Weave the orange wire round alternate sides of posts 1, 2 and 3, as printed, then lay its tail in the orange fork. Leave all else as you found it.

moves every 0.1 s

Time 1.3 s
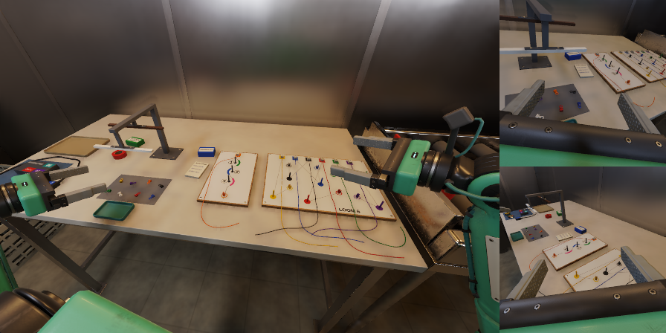C538 R553559336430522568566484573110e623625259 L402582342559526576579498439110e388646255

R500499499 L500499499500500500491
L505500503498499501500
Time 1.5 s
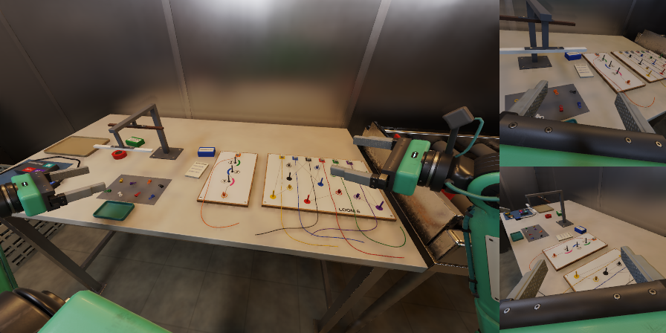C538 R553559336430522568566484573110e623625260 L402582343559526576579498439101e388646255

L511502509495497502491
L520504516491495504500
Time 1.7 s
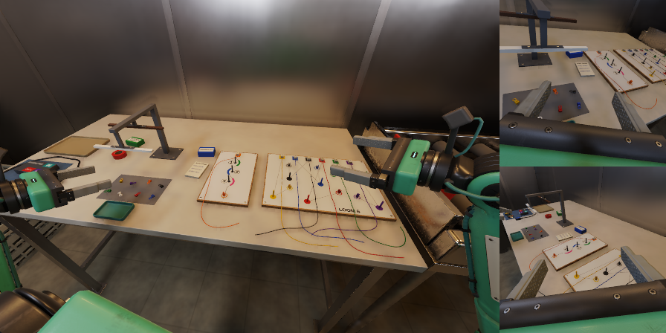C538 R553559336430522568566484573110e623625260 L404583345558529576580497441092e387645256

L528506521488493505491
L533507521486491506500
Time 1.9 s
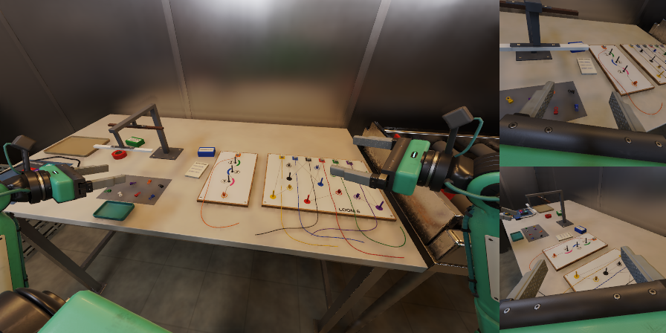C538 R553559336430522568566484573110e622625260 L412585351551541576584494446083e382641258

R501499498 L536507518485491507491
R501499498 L539506513485492507500e470465532
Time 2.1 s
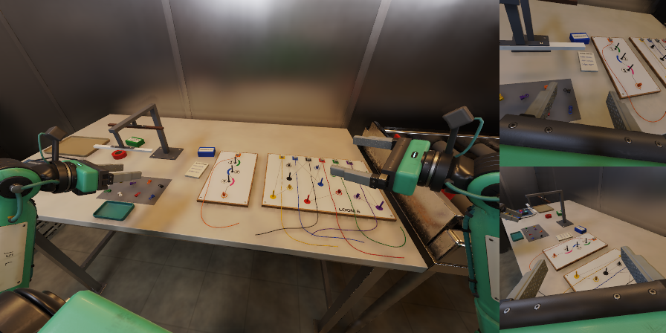C538 R553559336430522568566484573110e623625260 L420587354544552573588493453074e375635263

L540506509485492506491e471460538
L541506504485491506500e470451542
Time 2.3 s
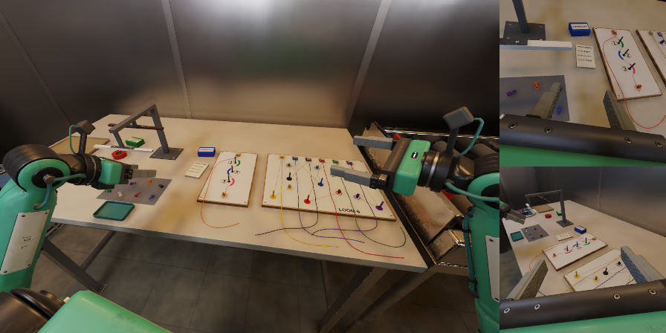C538 R553559336430522568566484573110e623625259 L429588356537562570591492459065e369627271

L542505499486491506491e471441545
L537504494487492506500e476438543
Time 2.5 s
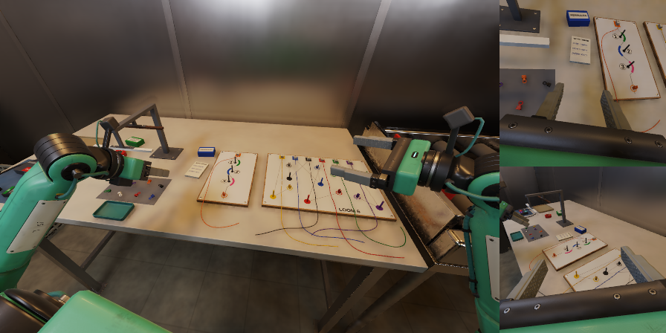C538 R553559336430522568566484573110e623625259 L438590356530570565594492466056e363614280

L530504491489494505500
L527503491491495504500
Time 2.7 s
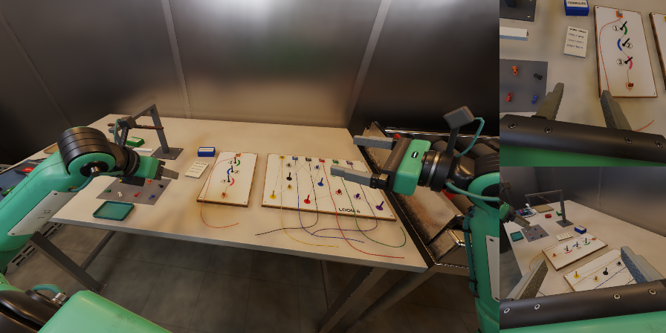C538 R553559336430522568566484573110e623625259 L443591354524576560595493470056e359601288

L523503491492495503490e488435525
L517504490492496502500e500460523
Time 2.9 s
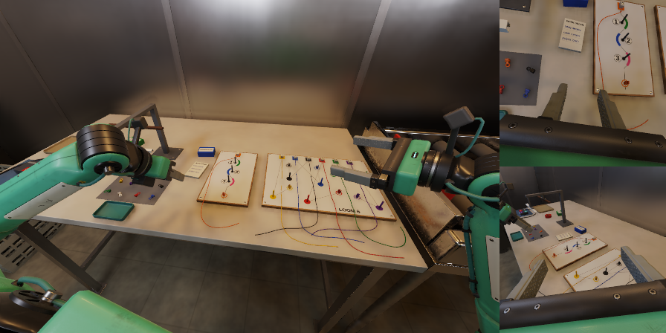C538 R553559336430522568566484573110e622625259 L448592352520580557597494475046e356587294

L514504490493497502500
L514504491494497502500
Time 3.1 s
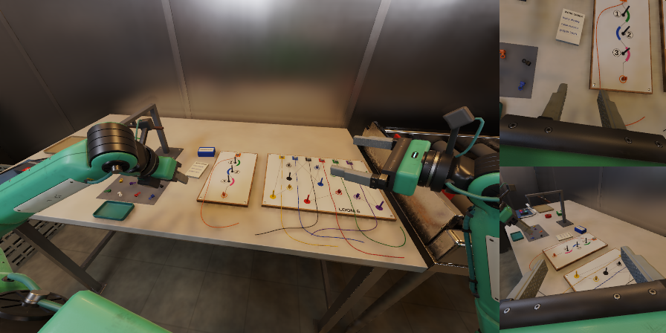C538 R553559336430522568566484573110e623625259 L451593350517583553597495477046e358585299

L514503491494497502500
L516505490494497502491
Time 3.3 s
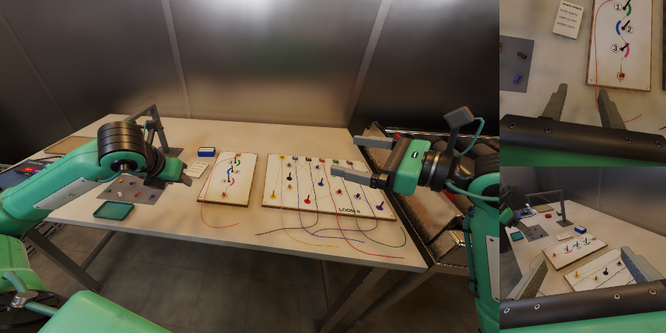C538 R553559336430522568566484573110e623625259 L453594349515585551598495479046e363589305

L522511486491495504500e535514538
L526517482488493505491e537507540
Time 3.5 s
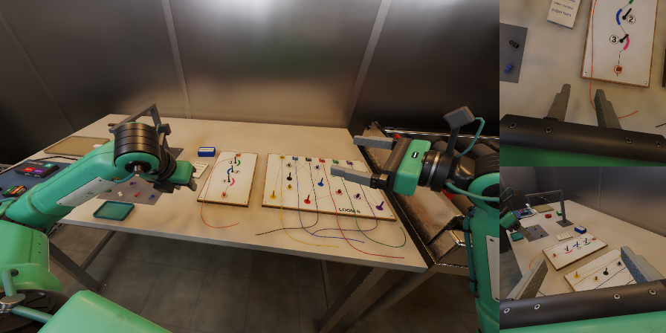C538 R553559336430522568566484573110e623625259 L459597346510589544599497484028e370592313

L521519486489494505500e527501529
L512519491491495504500e515498516
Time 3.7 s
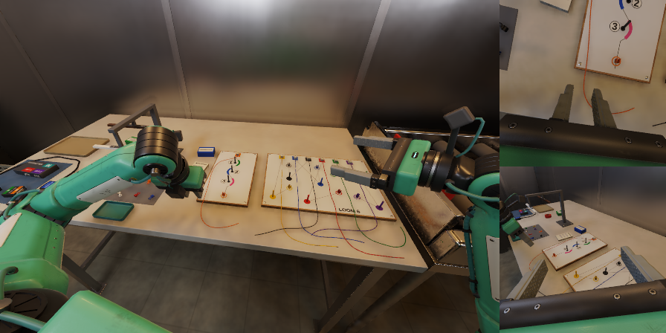C538 R553559336430522568566484573110e622625259 L462602343505593537599499489028e376592319

L505512495e506498506
L501503498498499500500
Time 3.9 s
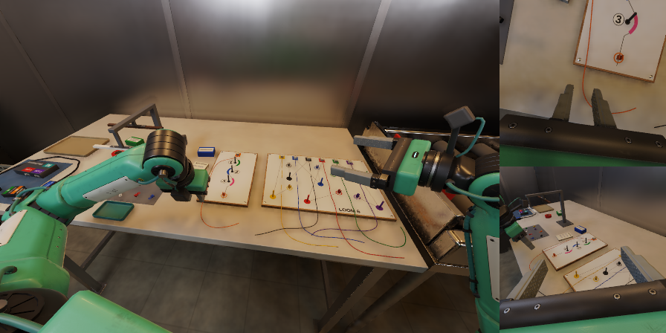C538 R553559336430522568566484573110e622625259 L463604342503594535600500490028e378592321

L500499499
hold
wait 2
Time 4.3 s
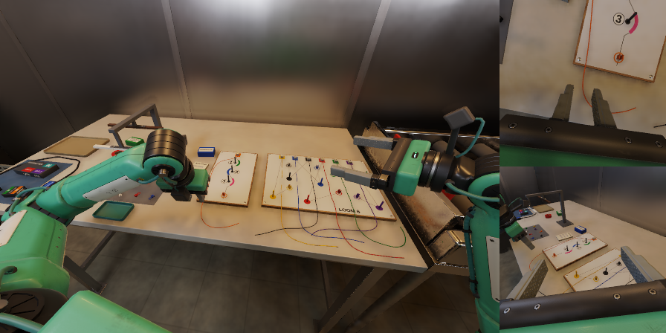C538 R553559336430522568566484573110e622625259 L463604342503594534600500491028e378592321

hold
L500498498
hold
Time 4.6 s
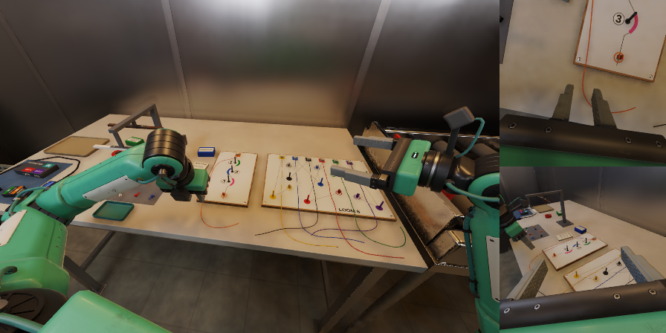C538 R553559336430522568566484573110e622625259 L463604342503594534600500491028e378592321

hold
hold
L501506503e496496498
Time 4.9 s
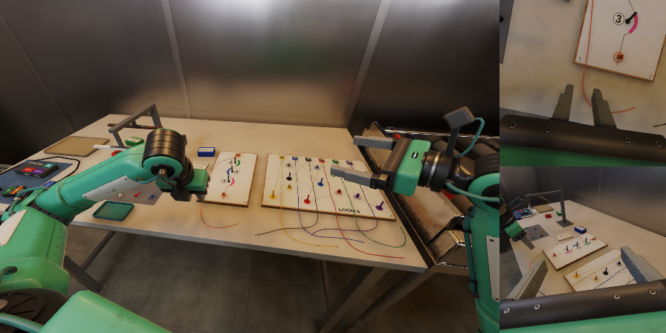C538 R553559336430522568566484573110e622625259 L463604342503594534600500491028e378592321

L502514507e493492496
L502520510500499500500e491489496
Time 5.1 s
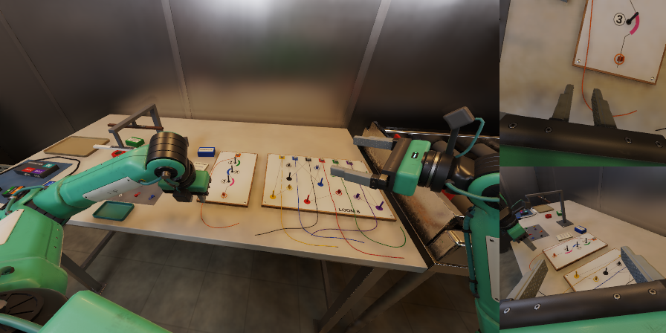C538 R553559336430522568566484573110e622625259 L464607344503594534600500491028e376590320

L502523512e493493496
L501523511
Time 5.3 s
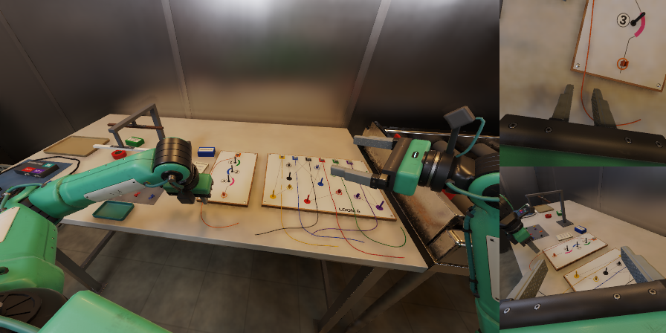C538 R553559336430522568566484573110e622625259 L464610346503594534600500491028e374588319

L501520507
L501514503
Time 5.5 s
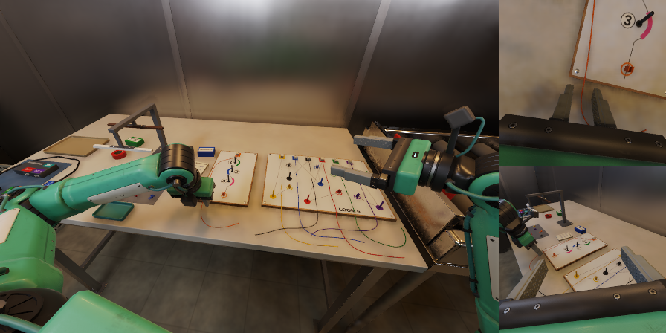C538 R553559336430522568566484573110e622625259 L464616349503594534600500491028e374589318

L500509502
L500504500
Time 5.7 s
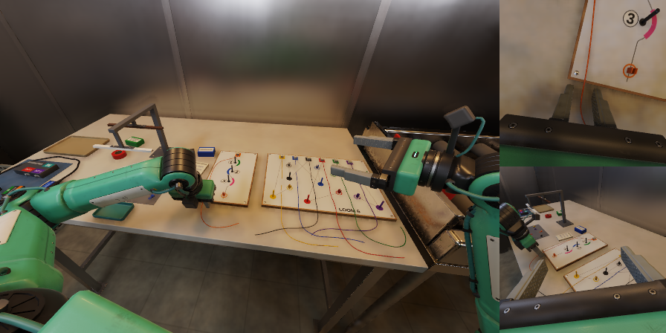C538 R553559336430522568566484573110e622625259 L464619349503594534600500491028e373590317

hold
hold
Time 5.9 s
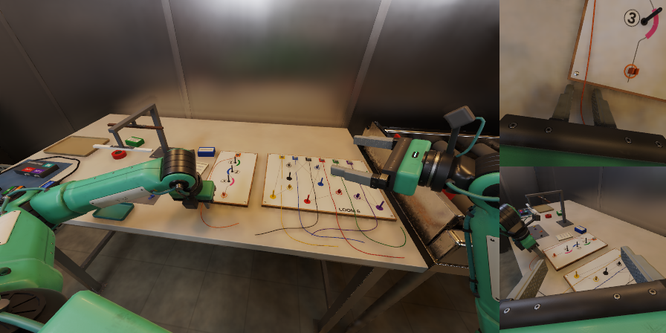C538 R553559336430522568566484573110e622625259 L464619349503594534600500491028e373590317

hold
L500499499500500500472
hold
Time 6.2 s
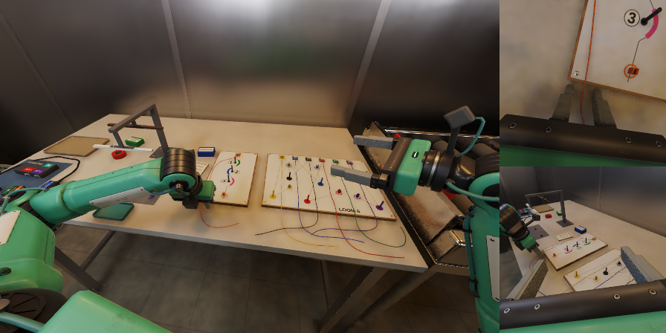C538 R553559336430522568566484573110e622625259 L464619349503594534600500491022e373590317

hold
hold
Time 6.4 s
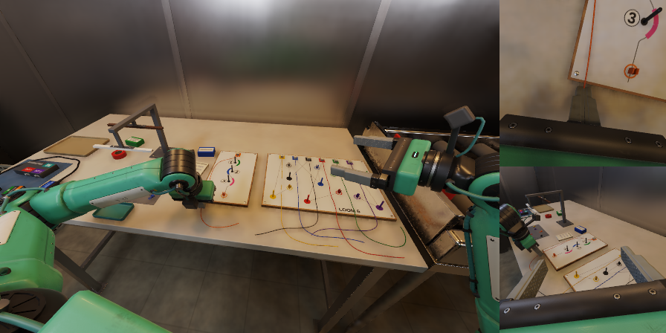C538 R553559336430522568566484573110e622625259 L464619349503594534600500491000e373590317

L501496498500501501500
L501489497499504501500
